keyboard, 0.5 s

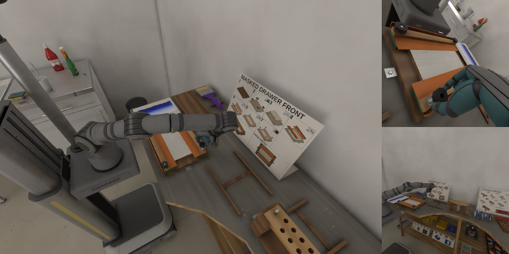R 22 618 505, 0 100 0, -79 0 61, 13, tips 12 21 104, 13 57 105, 5 38 52. Base. Camera 703, -4 71 71, 100 5 0

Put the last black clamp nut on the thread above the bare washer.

> f8 x13
